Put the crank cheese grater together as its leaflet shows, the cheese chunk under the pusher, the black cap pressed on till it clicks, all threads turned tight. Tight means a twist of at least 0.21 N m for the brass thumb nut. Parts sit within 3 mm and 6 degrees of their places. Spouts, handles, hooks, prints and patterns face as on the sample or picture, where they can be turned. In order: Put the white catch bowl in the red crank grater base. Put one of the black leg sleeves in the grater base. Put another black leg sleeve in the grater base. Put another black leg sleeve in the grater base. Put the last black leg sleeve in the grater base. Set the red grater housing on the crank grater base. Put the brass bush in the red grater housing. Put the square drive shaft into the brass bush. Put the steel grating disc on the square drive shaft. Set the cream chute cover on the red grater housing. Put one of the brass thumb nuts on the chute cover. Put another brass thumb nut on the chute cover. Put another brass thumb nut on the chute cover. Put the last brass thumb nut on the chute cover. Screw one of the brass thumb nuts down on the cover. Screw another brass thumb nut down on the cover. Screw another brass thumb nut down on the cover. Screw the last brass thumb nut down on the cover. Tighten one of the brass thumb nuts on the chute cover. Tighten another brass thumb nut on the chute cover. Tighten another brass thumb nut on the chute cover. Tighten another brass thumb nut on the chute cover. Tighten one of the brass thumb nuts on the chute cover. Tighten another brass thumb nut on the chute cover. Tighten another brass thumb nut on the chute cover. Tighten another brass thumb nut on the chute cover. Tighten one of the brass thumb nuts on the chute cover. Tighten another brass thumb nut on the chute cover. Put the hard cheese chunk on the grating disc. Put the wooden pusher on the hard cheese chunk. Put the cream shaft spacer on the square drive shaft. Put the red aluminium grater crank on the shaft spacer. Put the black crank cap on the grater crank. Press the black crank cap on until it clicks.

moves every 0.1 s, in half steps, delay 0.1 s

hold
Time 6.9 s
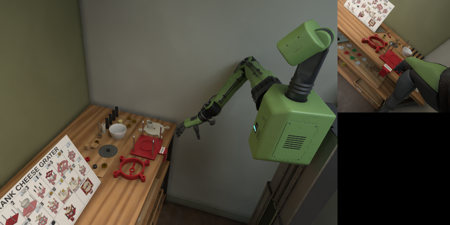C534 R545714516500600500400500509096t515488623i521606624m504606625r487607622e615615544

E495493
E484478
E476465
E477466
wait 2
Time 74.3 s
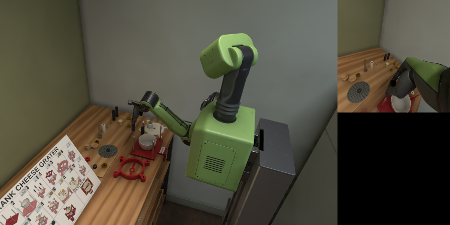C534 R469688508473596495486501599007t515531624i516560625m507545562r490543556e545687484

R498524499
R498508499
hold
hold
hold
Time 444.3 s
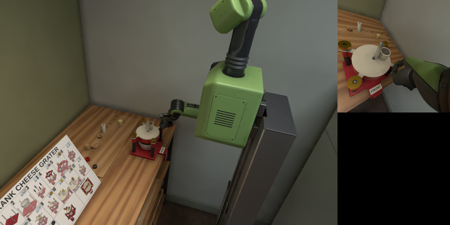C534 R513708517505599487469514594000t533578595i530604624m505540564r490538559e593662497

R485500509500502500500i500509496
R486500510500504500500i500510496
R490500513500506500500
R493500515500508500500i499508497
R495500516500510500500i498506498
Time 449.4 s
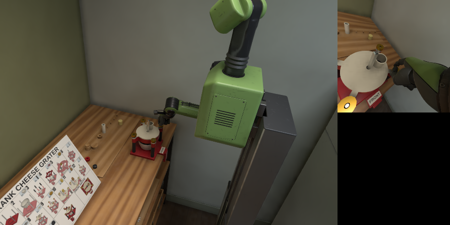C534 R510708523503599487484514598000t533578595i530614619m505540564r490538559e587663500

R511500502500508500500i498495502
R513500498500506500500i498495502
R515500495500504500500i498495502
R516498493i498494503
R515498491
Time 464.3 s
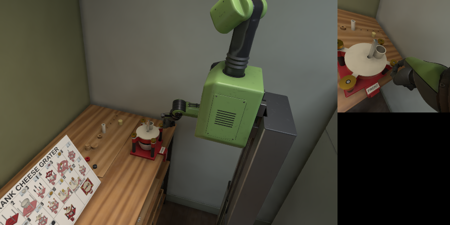C534 R516708518505599487473514595000t533578595i529604623m505540564r490538559e596660499

R489500495500494500500i501504499
R489500498500496500500i501506498
R487500502
R486500503500498500500i501507498
R482500506
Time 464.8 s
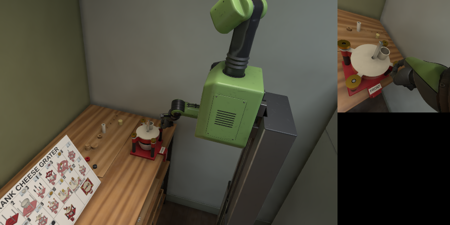C534 R514708517505599487469514594000t533578595i528603623m505540564r490538559e593662497

R483500508500502500500i502508497
R485502512i502512495
R490502513500504500500i502512495
R494500513500506500500i500511496
R496500514500510500500i499509496
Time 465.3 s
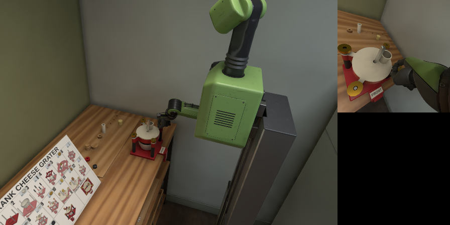C534 R510708518505599487470514594000t533578595i531608622m505540564r490538559e590663498

R498500515500510500500i498507497
R499500513500510500500i497503499
R500500512500510500500i497500500
R504500509500510500500i497498501
R505498508500510500500i499494503
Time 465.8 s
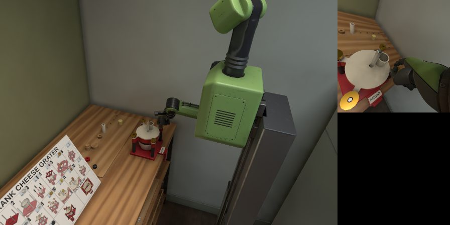C534 R509708522504599487478514597000t533578595i529617618m505540564r490538559e588663499

R505498508500510500500i500497502
R507500507500508500500i500495502
R510500504500508500500i499493503
R512500500500506500500
R514500497500506500500i497493503
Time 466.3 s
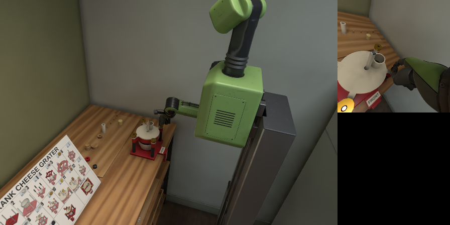C534 R511708523502599487486513598000t533578595i530614620m505540564r490538559e588663500

R515500495
R514500492
R512500491i498493503
R512500488500498500500i498492503
R511498486500494500500i499491503
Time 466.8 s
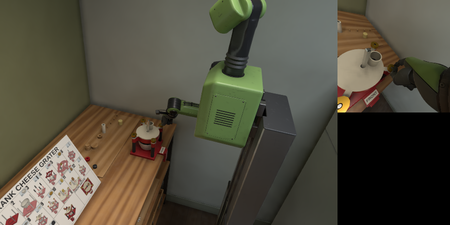C534 R514709523502599487488513598000t533578595i527612621m505540564r490538559e591661500

R508498486500492500500
R507498485500490500500i502494501
R502500485500490500500
R501500487500490500500
R500500488500488500500i502498500
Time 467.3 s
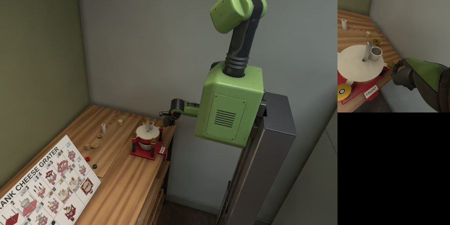C534 R516708520503599487481514597000t533578595i527604623m505540564r490538559e595660499

R497500489500488500500i503500500
Ri503501500
R496498495i504502500
Ri504502500
Ri504503499
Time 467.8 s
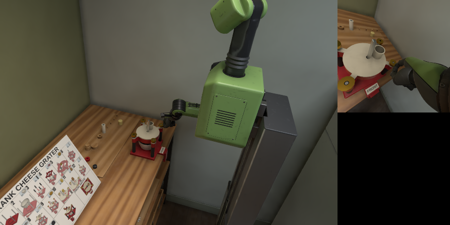C534 R517708518504599487476514596000t533578595i527605623m505540564r490538559e596660499

Ri505504499
Ri505505498
Ri505506498
Ri506506498
R494498499i506507497
R501490494i506506497
R507478488501500503500
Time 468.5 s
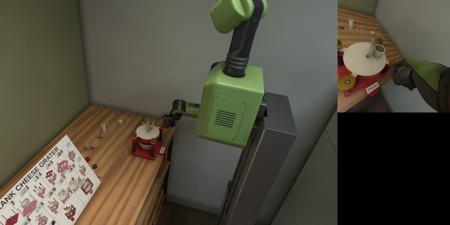C534 R518708517504599487476514596000t533578595i530608622m505540564r490538559e596660499

R505460489502508501500i504506497
R496448495501518498500i499502499
R485454509503526499500i496498501
R478472524502532501500
R472498537501534503500i497497502
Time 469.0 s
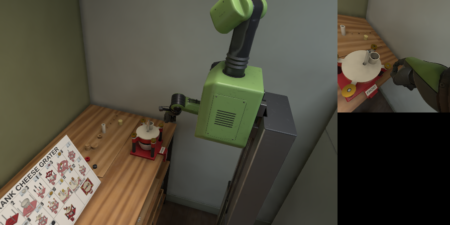C534 R516698517502599488491512599000t533578595i531612620m505540564r490538559e592660501

R468518544500536504500
R467524546500536504500
R467524546500536504500
R468524544500536504500
R469522542498538503500
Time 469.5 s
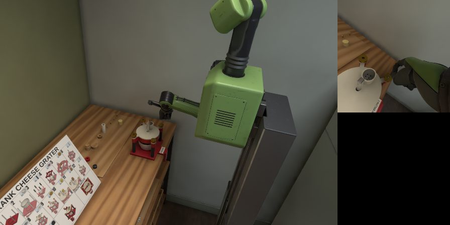C534 R506703530493599488526514595000t533578595i529610622m505540564r490538559e576665503

R468520541498538503500
R469518539500536504500
R471516536500536504500
R472516534498536503500
R470514533499536502500
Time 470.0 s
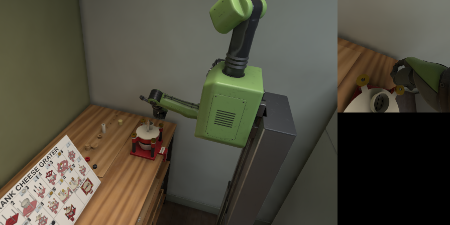C534 R498709540486599490557516581000t533578595i529610622m505540564r490538559e561665504

R469512531499536502500
R470510526499536502500
R471510524499536502500
R472506523499536502500
R471504520499538502500
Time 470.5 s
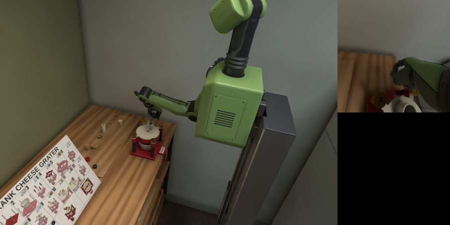C534 R490711547482598493578518560000t533578595i529610622m505540564r490538559e548663505

R470504514498538499500
R469502512498536499500
R471498508498536499500
R472494504498536496500
R472492499498536496500
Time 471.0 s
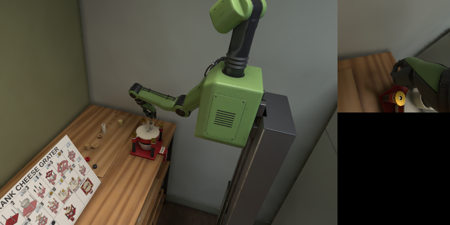C534 R481712550482598498595518526000t533578595i529610622m505540564r490538559e529656507

R471490498499536494500
R471486494499536494500
R471480487498536492500
R472476480498536492500
R473472479499536490500
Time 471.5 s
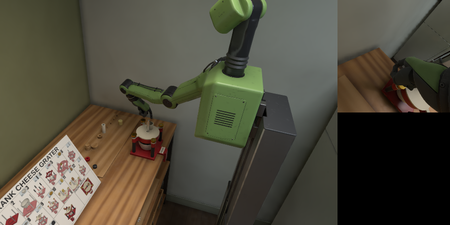C534 R474708548488599501599512493000t533578595i529610622m505540564r490538559e512644508

R476468474498534487500
R478464470498532487500
R482478468499522490500
R488500469500508496500
R495516478502498501500
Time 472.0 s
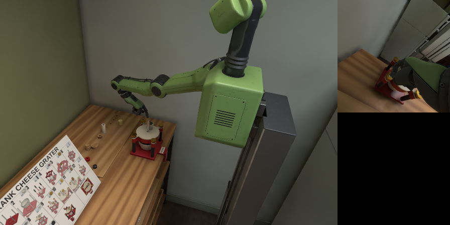C534 R469702540498600503595503470000t533578595i529610622m505540564r490538559e501633506

R500520488502492504500
R502514497
hold
hold
R498500499
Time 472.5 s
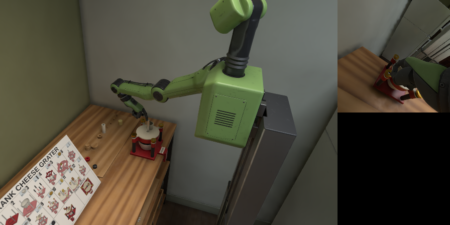C534 R469705539496600503596505474000t533578595i529610622m505540564r490538559e503637505

hold
hold
hold
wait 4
R501508498499496502500
R500514496500492504500
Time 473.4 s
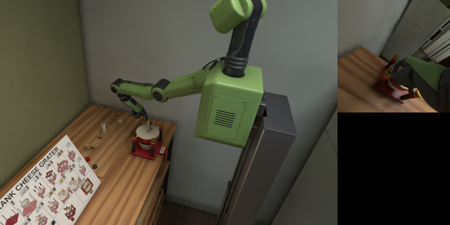C534 R469705539496600503597505475000t533578595i529610622m505540564r490538559e504638505

R500516496500490504500
R499512494499490506500
R495508492500488507500
R489506491500488507500
R484502492499490509500
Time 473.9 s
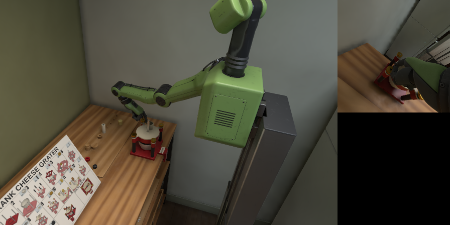C534 R467708537490599502598511485000t533578595i529610622m505540564r490538559e507643502

R478498494499494506500
R478498498500498504500i500500499
R480498502501504503500i501498500
R484500507500506500500
R485500509499506502500
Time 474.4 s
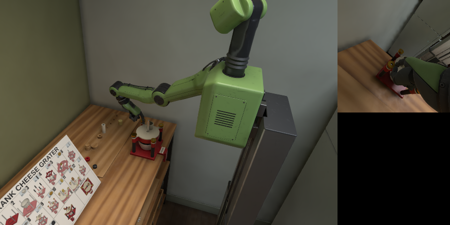C534 R463708536486599501598514484000t533578595i527613620m505540564r490538559e503639502

R485498512501506503500i502496502
R489498514501506503500i503496502
R492498514500502504500i504495502
R493498515500498504500
R498498515500496504500i505497501
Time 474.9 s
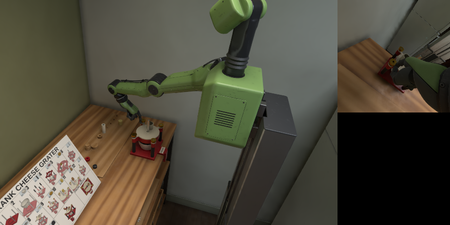C534 R459708539483599502597517480000t533578595i527608622m505540564r490538559e497629505

R501498517500494504500
R504500517501494503500
R507500516
R509500512500496500500i501502499
R507498511
